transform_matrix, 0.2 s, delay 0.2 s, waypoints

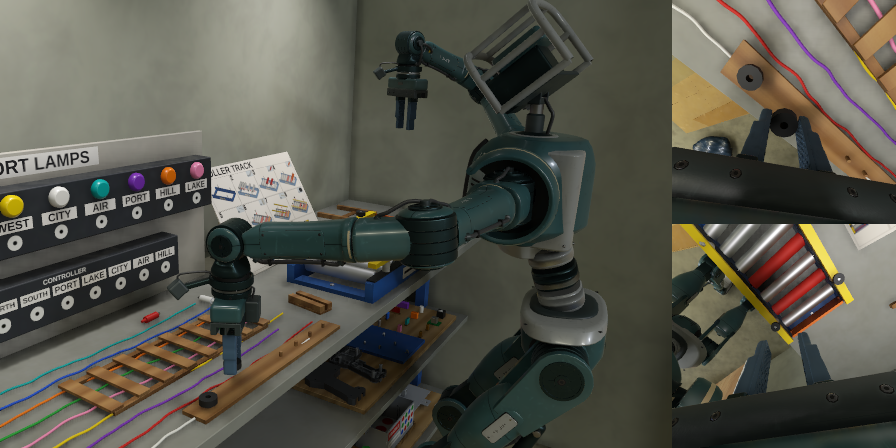R 370 -219 1207, 0 -1 -100, 83 -56 0, 32. L 424 575 882, 0 0 -100, 36 -93 0, 29. Base. Camera -40 1332 1365, 35 -90 -27, -93 -37 4
right matrix: 0.563 0.827 -0.002 0.370 0.827 -0.563 -0.005 -0.219 -0.006 0.001 -1.000 1.207; gripper: 0.032
left matrix: 0.934 0.358 0.000 0.424 0.358 -0.934 0.000 0.575 0.000 0.000 -1.000 0.882; gripper: 0.029
base: 0.000 0.000 0.000

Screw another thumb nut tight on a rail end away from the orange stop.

right matrix: 0.562 0.827 0.001 0.371 0.827 -0.562 0.001 -0.219 0.001 0.000 -1.000 1.207
left matrix: 0.938 0.347 0.000 0.418 0.347 -0.938 0.000 0.537 0.000 0.000 -1.000 0.961; gripper: 0.016
base: 0.000 0.000 -0.001
